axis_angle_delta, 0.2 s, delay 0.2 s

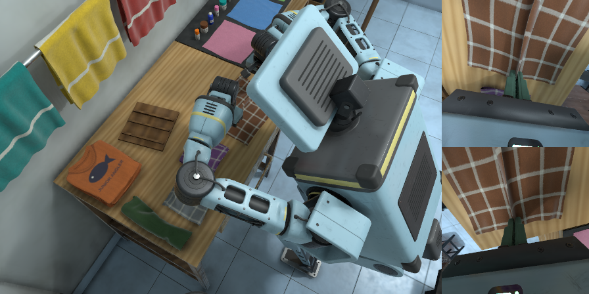R 478 -192 825, 0 0 -100, 100 -7 0, 3. L 497 34 826, 0 0 -100, -100 5 0, 3. Base. Camera 180 563 1811, 26 -40 -88, -86 -51 -2

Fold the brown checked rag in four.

right position: 1.8 0.0 5.2; rotation: -0.09 -0.01 1.00 1.5; gripper: 0.4
left position: 0.8 0.0 5.2; rotation: -0.24 -0.01 0.97 0.7; gripper: 0.4
base: 0.0 0.0 0.0
